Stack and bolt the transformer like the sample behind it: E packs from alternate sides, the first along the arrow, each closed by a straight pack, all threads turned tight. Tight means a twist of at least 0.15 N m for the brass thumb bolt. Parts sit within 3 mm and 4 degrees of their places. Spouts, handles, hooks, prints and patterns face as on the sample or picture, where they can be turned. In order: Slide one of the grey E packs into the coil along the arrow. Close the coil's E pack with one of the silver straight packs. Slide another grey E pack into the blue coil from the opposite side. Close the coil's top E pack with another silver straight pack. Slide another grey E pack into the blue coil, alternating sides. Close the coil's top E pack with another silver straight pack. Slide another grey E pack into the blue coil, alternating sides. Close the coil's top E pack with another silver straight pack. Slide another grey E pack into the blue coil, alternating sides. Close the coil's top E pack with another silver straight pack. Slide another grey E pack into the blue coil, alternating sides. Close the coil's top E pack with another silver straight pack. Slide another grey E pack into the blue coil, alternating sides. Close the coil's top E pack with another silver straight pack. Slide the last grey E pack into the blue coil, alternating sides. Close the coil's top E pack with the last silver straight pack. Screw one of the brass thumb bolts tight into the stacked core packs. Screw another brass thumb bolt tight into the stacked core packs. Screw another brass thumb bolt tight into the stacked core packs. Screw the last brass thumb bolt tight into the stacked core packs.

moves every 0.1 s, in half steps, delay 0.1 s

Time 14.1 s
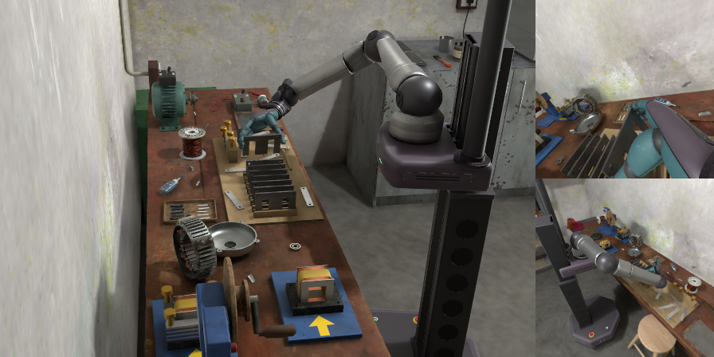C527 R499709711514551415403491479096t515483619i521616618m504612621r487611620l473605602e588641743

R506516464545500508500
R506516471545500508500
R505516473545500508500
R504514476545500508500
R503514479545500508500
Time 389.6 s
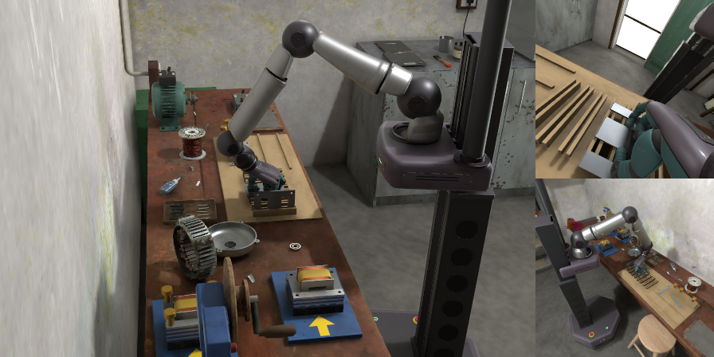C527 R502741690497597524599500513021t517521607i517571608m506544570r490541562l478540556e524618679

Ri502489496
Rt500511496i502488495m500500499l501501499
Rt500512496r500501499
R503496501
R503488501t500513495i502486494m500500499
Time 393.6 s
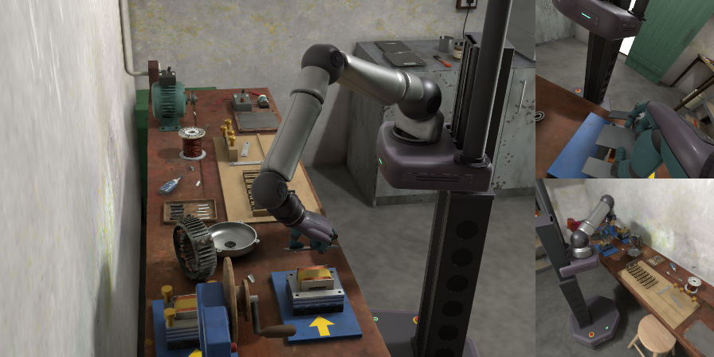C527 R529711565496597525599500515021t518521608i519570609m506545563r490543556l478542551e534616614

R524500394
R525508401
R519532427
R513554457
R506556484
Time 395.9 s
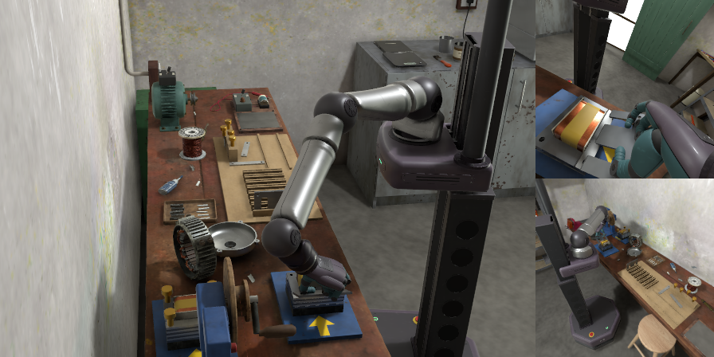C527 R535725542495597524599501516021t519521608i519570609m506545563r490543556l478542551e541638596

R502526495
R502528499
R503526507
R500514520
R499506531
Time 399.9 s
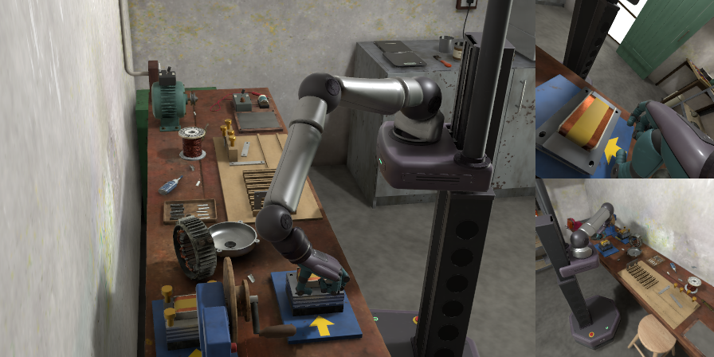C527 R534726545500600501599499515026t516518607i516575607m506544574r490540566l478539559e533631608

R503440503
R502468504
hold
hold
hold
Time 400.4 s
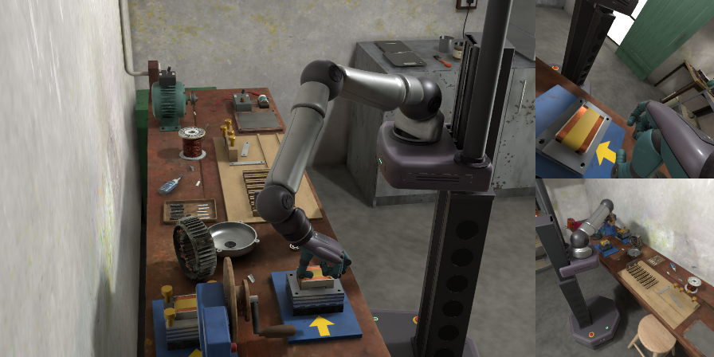C527 R534716545501600501599499515026t516518607i516575607m506544574r490540566l478539559e533623610

R499500516500506500500t501505500i501495501
R495500533500516500500
R488498565499532503500i501495500e483454563
R483498592499548503500i500496500e480436591
R477498612499566503500
R475498619501576502500t500502500
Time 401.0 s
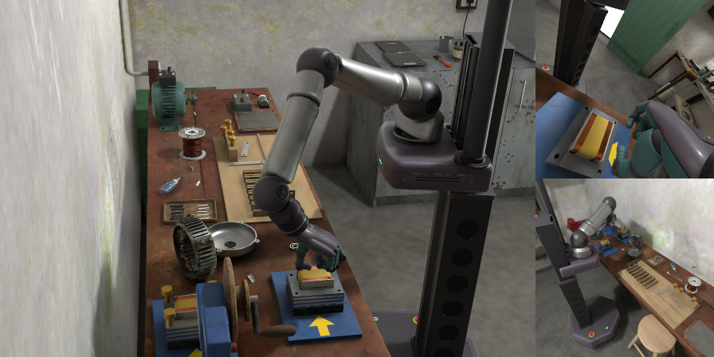C527 R532716554500600500600500499018t517523607i517569608m506544574r490540566l478539559e531616620

R475500619500582504500t500501499i501498499
R478500616500584504500t500506498i501492497m500500498r500500498l501500498
R477500614500586504500t500501499i500497499m500500501r500500499l501500500
R478498611500584504500t500500501i499502501m500500501r500500501
R478498609499582507500t500499501r500500501
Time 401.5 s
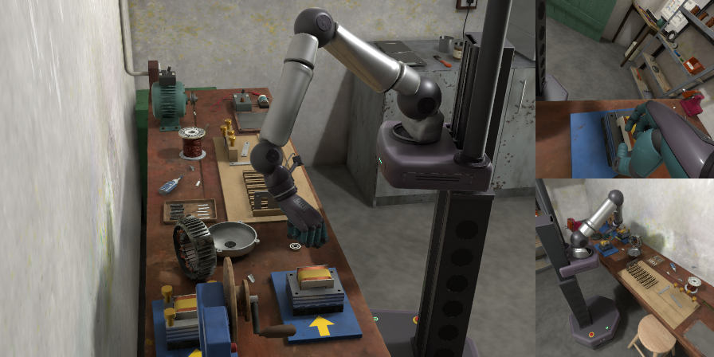C527 R526716580497600501580503440011t517528605i518563606m506543573r490540565l479539558e531601648

R479498608499582507500
R478500609499580507500i500501500e542464597
R478500611498578505500e544472596
R477500612498574505500
R477498614497572503500
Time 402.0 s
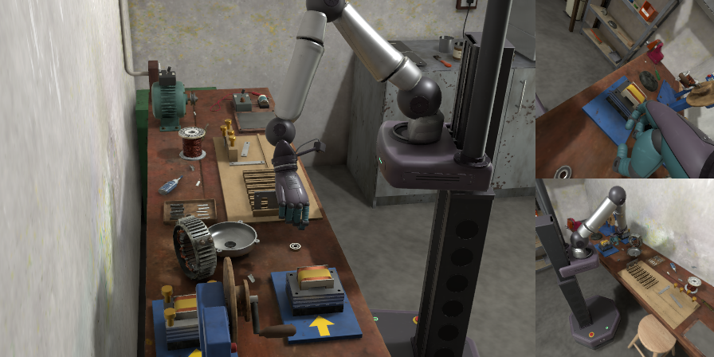C527 R520716604494600503529505404014t517527606i517567608m506543574r490540566l479539559e539592672

R476498615497570503500
R476500616497568503500
R475500617497566503500
R475500619497566503500
R474500620496564502500
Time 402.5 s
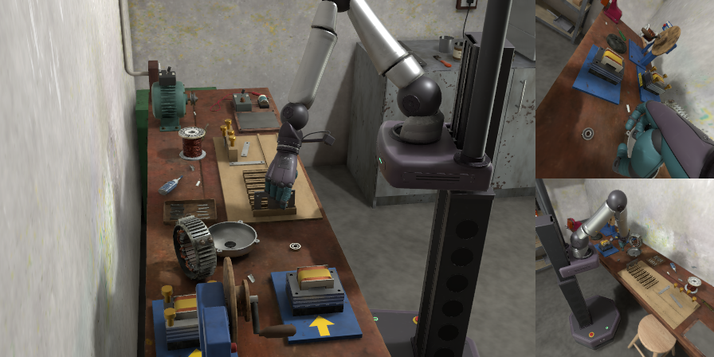C527 R514716630494600504474503403014t517527606i517567608m506543574r490540566l479539559e551591696

R475500619496564502500
R474498620498562501500
R475500617498562501500
R475500617498564501500
R476500615496564502500
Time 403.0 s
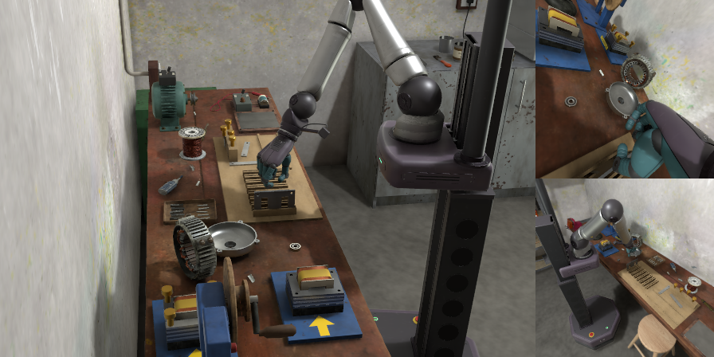C527 R507716657495600505431500427014t517527606i517567608m506543574r490540566l479539559e566595714

R476498615496566502500e559524548
R477498612496568502500e553526544
R478498609498570501500e546528538
R478500605498570501500
R477500603499572503500
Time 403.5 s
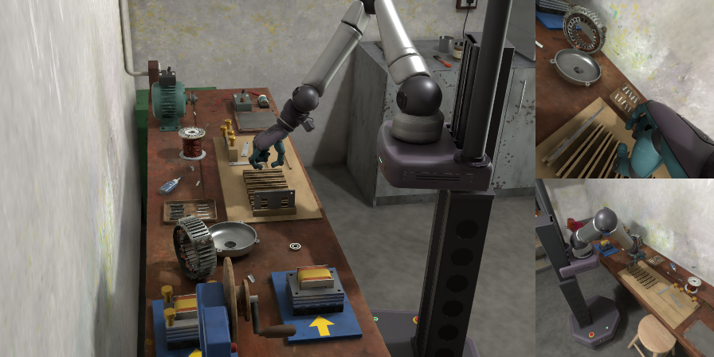C527 R501716682497600504404498471014t517527606i517567608m506543574r490540566l479539559e578600724

R477500603499574503500
R478498600499576503500e510528522
R478498600499578503500
R480500600499580503500
R479498602500580504500e479522507
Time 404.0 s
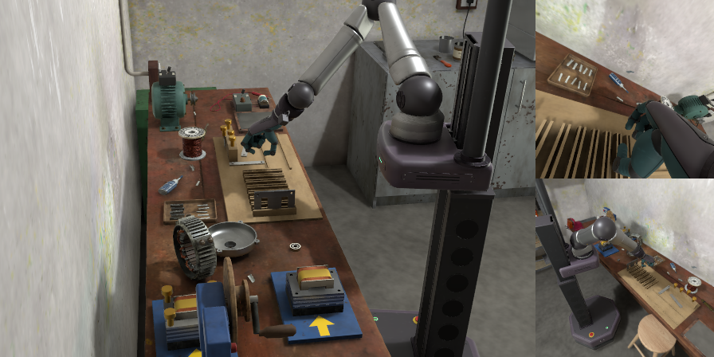C527 R496717706498600503404497529014t517527606i517567608m506543574r490540566l479539559e582606730

R476498606500580504500e471524504
R475498608499580503500e466526502
R473500614499580503500e459528501
R475506617501578502500e453536502
R476534610501574502500e443558506
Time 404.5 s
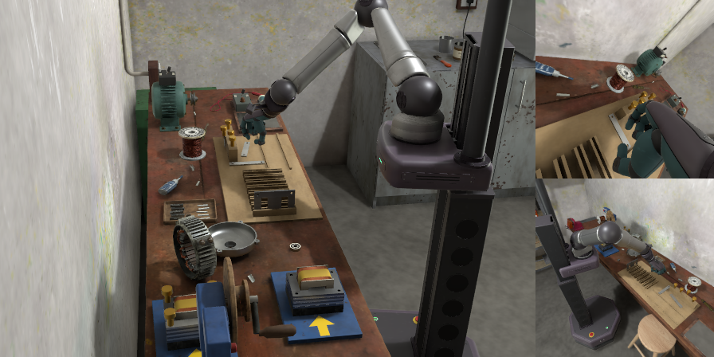C527 R490717730498600503439496579014t517527606i517567608m506543574r490540566l479539559e576611731

R480568595500568500500
R486594561500552500500
R494598529502534499500
R499580507
R502554499
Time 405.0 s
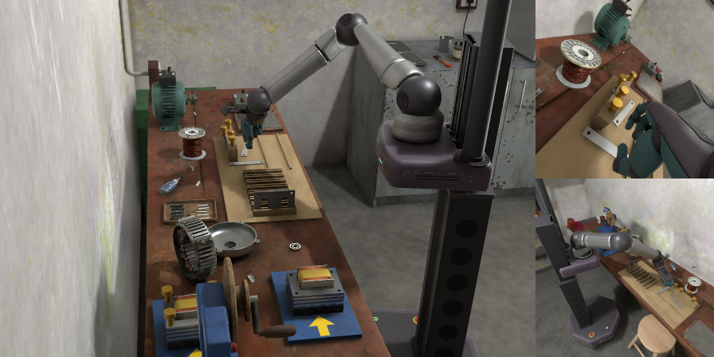C527 R485731748499600503482497598014t517527606i517567608m506543574r490540566l479539559e563627732

R502528499
hold
hold
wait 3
R503498497
R502498495
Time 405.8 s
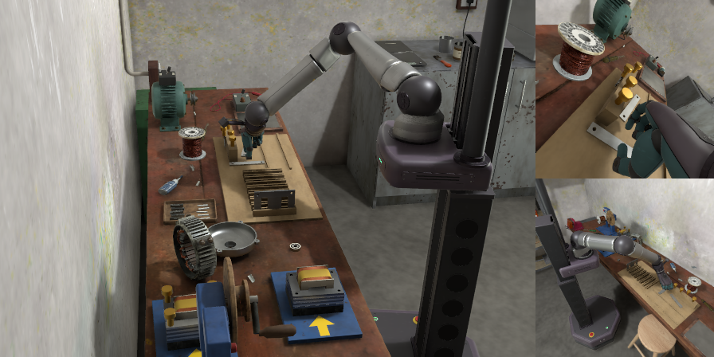C527 R485739749499600504484496599014t517527606i517567608m506543574r490540566l479539559e560632732

hold
hold
hold
R502518499e497520503
R500534500e493532503
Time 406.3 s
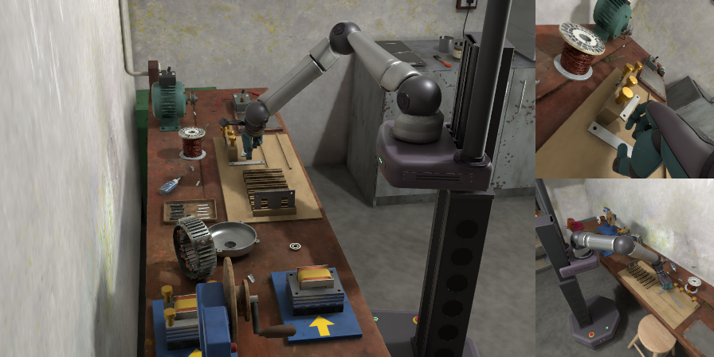C527 R485739748499600504484496599014t517527606i517567608m506543574r490540566l479539559e560632732

R500544500e490538502
R500538500
R504524498
hold
R502500499
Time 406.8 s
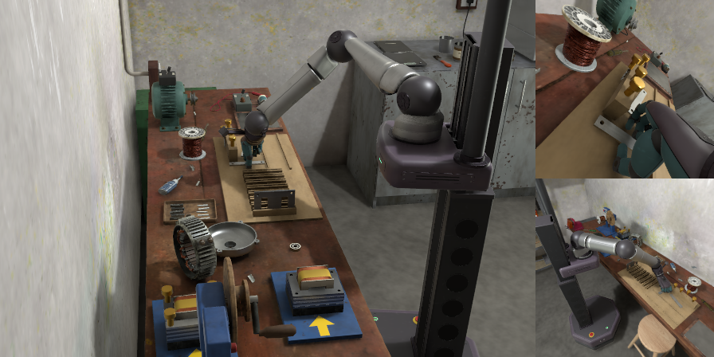C527 R485747748499600504484496599014t517527606i517567608m506543574r490540566l479539559e558638732

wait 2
R501502497
R501504497t501505500i501495500
hold
R502502499i500495500
Ri500495500
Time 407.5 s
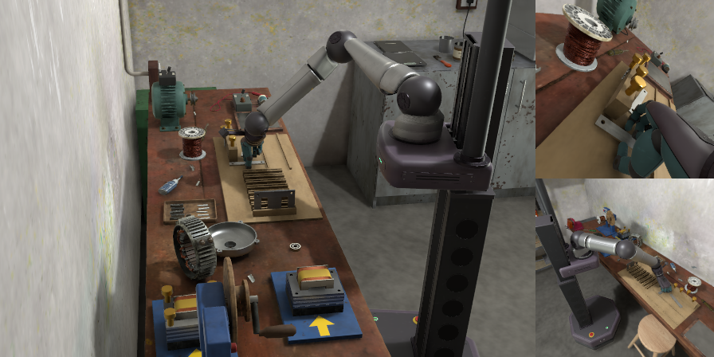C527 R485747748499600504484496599009t517530606i518564608m506543574r490540566l479539559e558638732

Rt500497500i500499500
Rt500501499i501497498m500500499r500500499l500500499
Rm500500497r500500497l500500498
Rt500504500i500497499
Rt500503499i500496499m500500497r500500497l500500498
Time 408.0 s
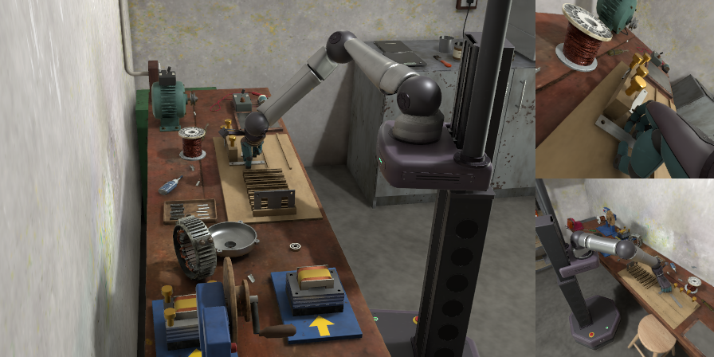C527 R485747748499600504484496599007t517530605i518561607m506544573r490540565l479539558e558638732

Rt501504499i501494498m500500497r500501498
R502500499r500501498l500501498
Rt500505498i501492497m500500498r500501498
hold
R504500498t500506497i501491496m500500498r500501498l500500498
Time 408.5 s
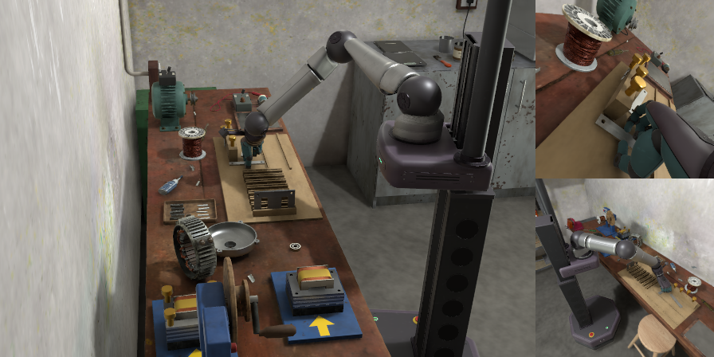C527 R485747748499600504484496599007t518531606i518562608m506544569r490541561l478540555e558638732

hold
Rt501508496i502490495m500501498r500501498
R502500499500502500500
Rt500509496i502489495m500501498r499500498l500501499
R501498497
Rt500510495i502488494m500500498l500501498
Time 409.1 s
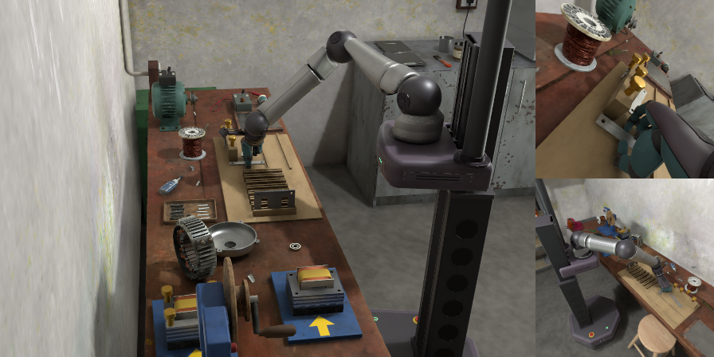C527 R485747748499600504485496599007t518531606i518562608m506545566r490542558l478541553e558638732

hold
Rt501511494r500501499
hold
hold
R502490499
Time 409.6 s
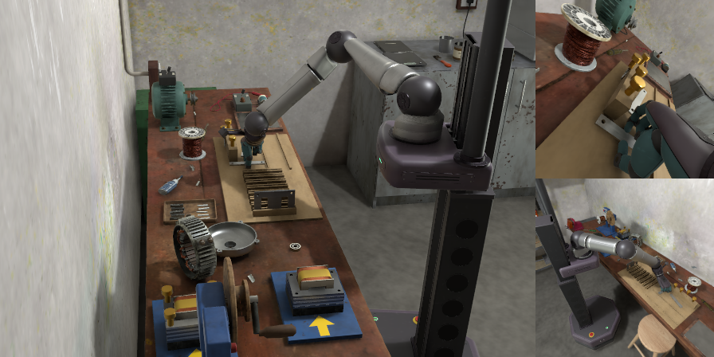C527 R485747748499600504485496599007t518531606i518562608m506545564r490543557l478542551e558638732

R502478499
R502450499
R502422499
R502390499e530428497
R505372491e535420495
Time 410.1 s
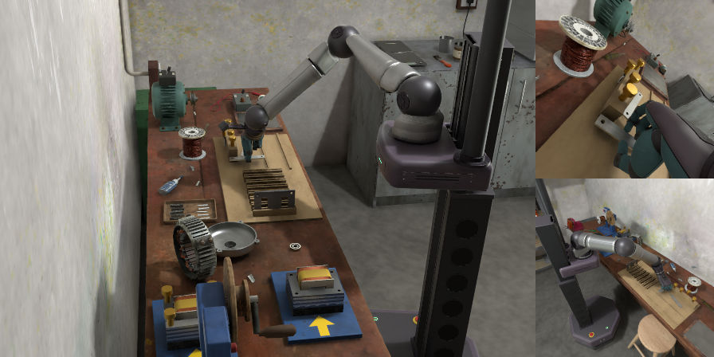C527 R485740748499600504485496599007t518531607i518562608m506545564r490543557l478542551e560633732

R515376460497494499500
R525396425492486497500
R537434388487474495500
R543468368481464493500e539452493
R549490357478454490500e537470499
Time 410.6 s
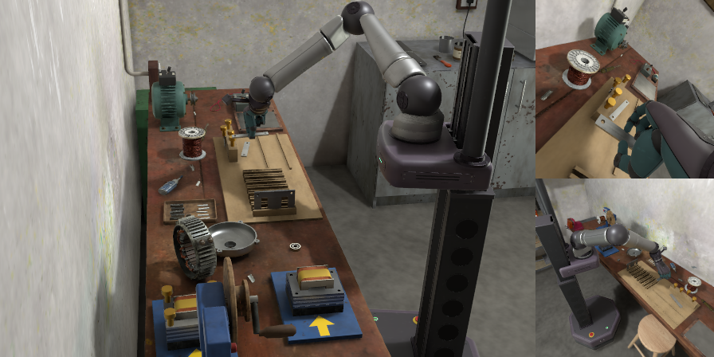C527 R489716737500600501478499597007t518531607i518562608m506545564r490543557l478542551e568614730

R548498355474450488500e531480501
R547496353474452486500e519484498
R546494351476458487500e504486494
R548492350483472486500e480488485
R548492350489486485500e457488474
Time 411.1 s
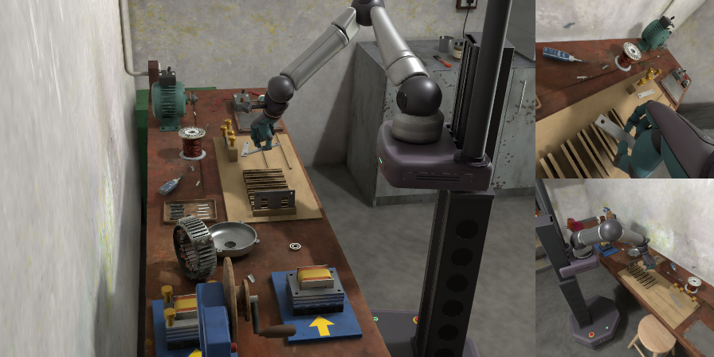C527 R500715705512598485447519583007t518531607i518562608m506545564r490543557l478542551e574609729

R548494350497504484500e425490457
R548498350506522484500e397496439
R548502350514538487500e371504416
R547506353522552490500e355520395
R550508354525560493500e354528373
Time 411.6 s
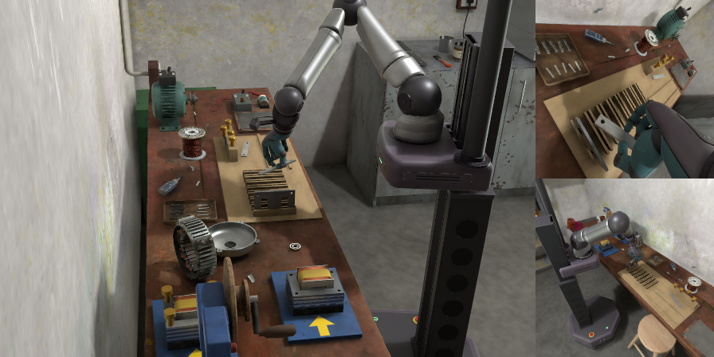C527 R511714672521596483454525585007t518531607i518562608m506545564r490543557l478542551e557607718

R550508354529564496500e362538357
R550504354528562498500e381542350
R550502354527556501500
R550500354520544506500
R550498356516530510500
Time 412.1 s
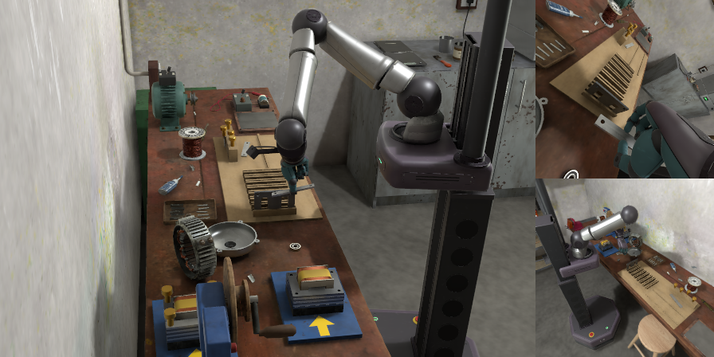C527 R522715640519598494498506600007t518531607i518562608m506545564r490543557l478542551e529614687

R551498358509514511500t500511495i503487493m500500499r500500499
R551498358504500514500e474528362
R551498358498488514500
R552498359493480514500
R551500362491474513500
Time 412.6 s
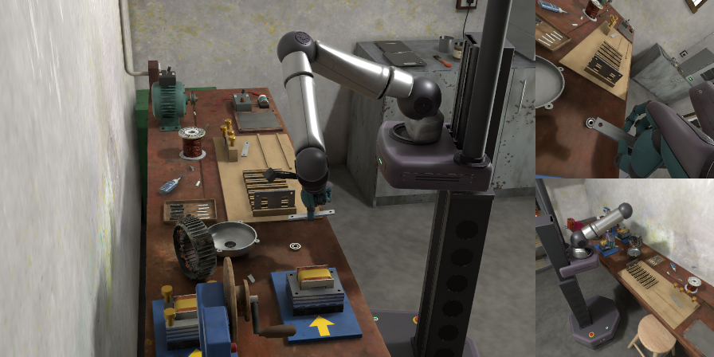C527 R533715608509600500508499600007t517531607i520561608m506545563r490543556l478542551e520620655

R548502366490474511500
R542514381491478509500
R537528404492484506500
R523536441495490504500
R512534473e501536469
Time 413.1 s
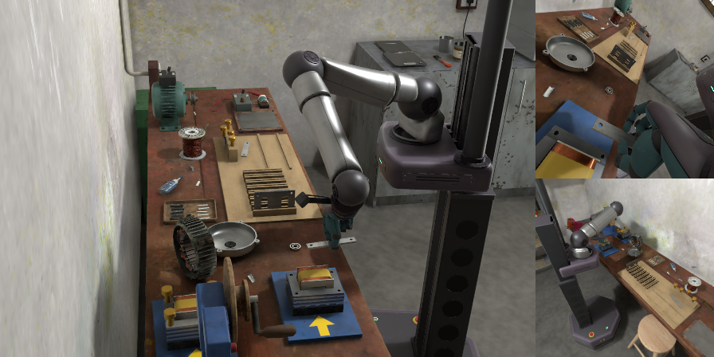C527 R543718579501600495490505599007t517531607i520561608m506545563r490543556l478542551e524625628

R504522494e499522487
hold
hold
hold
hold
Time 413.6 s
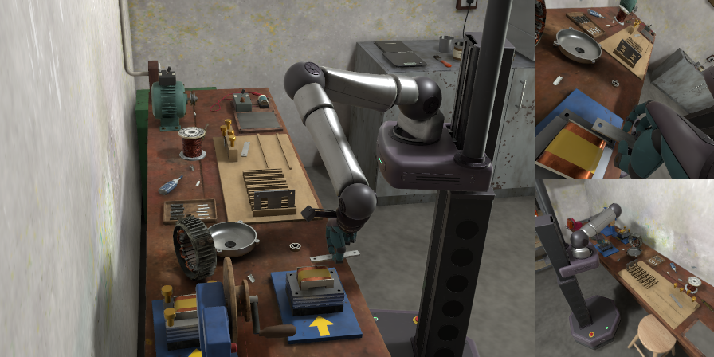C527 R544723575501600494488506599007t517531607i520561608m506545563r490543556l478542551e524629624

hold
R502498504t501511493i500488493
hold
R500498504
hold
R502498504
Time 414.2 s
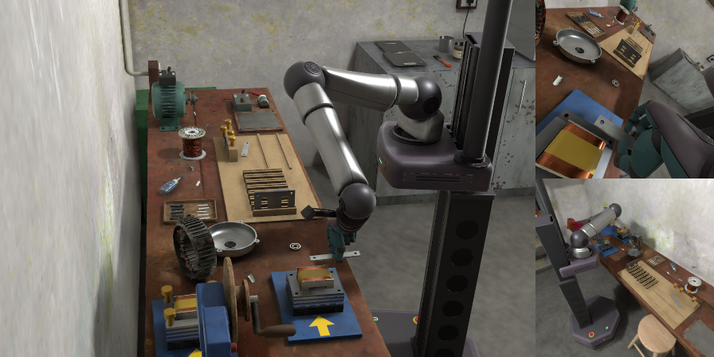C527 R544723576501600494488506599007t518531607i518561608m506545563r490543556l478542551e524629624

hold
hold
R496518502488498499500
R492538502479494498500
R492548502479494498500
R496544500484496499500t501509495i502491495
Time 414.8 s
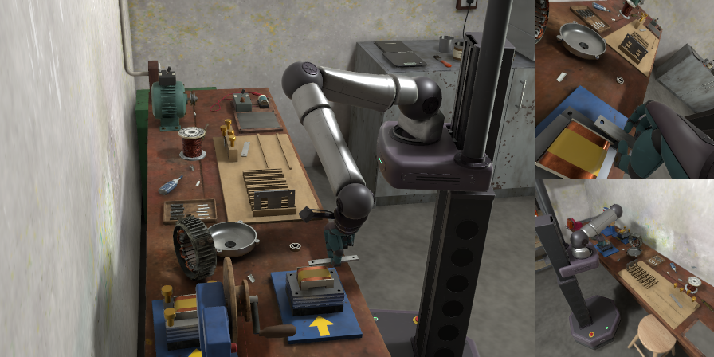C527 R543727575501599487486513598007t518531607i518561608m506545563r490543556l478542551e523630627

R499528498t500503499i500497499
Rt500499500i500501500
Rt500496501i500503500
Rt499494500i499506500
Rt499496500i499506500m500499505r500500503l501498502
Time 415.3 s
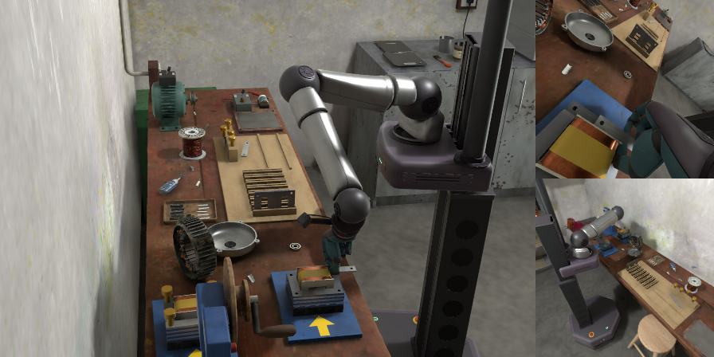C527 R542732575502598482485518597010t518528608i518563608m506545563r490543556l478542551e522633629

Rt500499499m500498507r500499504l501497503
Ri500501499m500498507r500498507l501498505
Rm500500506
Rm500501504r500500503
Rm500501503r500500502l500500502
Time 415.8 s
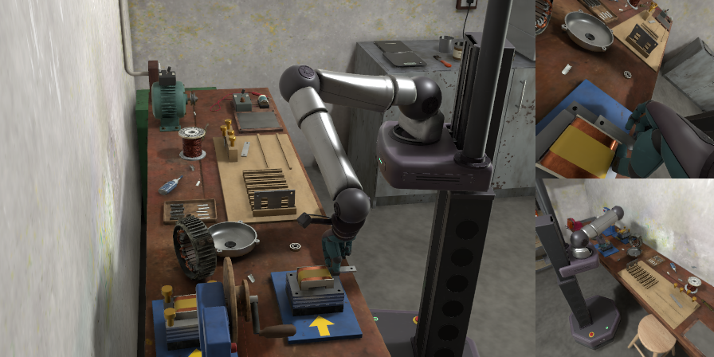C527 R542732575502598482485518597014t518526607i517567608m506543572r490541563l479539556e521633629

Rr500500502
Rl500500502
hold
Rt500505500i501495500r500499501l501500502
R503494501507500501500
R507490501516502501500i501495500
R536490501525504502500t500502500i500495500
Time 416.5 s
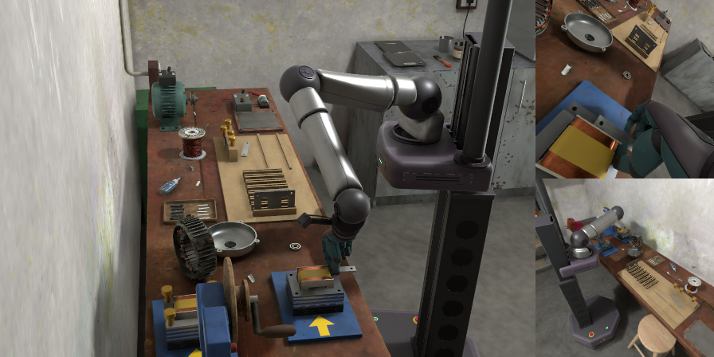C527 R542732575502599484485516598008t518530607i518563608m506543574r490540566l479539560e522633628

R569492506530506504500i500495500
R592494508526504504500t500502500i500495500
R595496511521504503500t500503500
R573502510512502501500t500504500e517520461
R546510510t500504500i500499500
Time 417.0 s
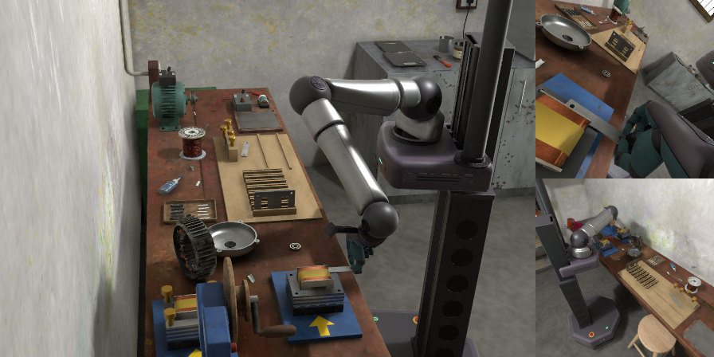C527 R558731577499600503489497599001t518534607i518557608m507543574r490540566l479539560e527635615

R522516505t500502499
R508520503t500501498i501497498r500500499l500500499
R498516501t500501500i500499500r500501500
R491510500t500502498i500496498m500500499r500500499
R487504500t501507497i501493497m500500497r500500497l500501498
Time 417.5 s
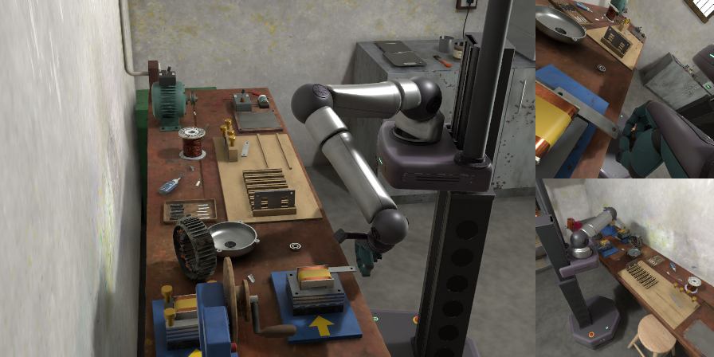C527 R561734578500600504489496599000t518537606i519555607m507543574r490540566l479539559e528638612

R484500499t500500501i500502501m500500501r500500501l500500501
R477498497l500500501
R470498496r500500502
R465498496
R463498497
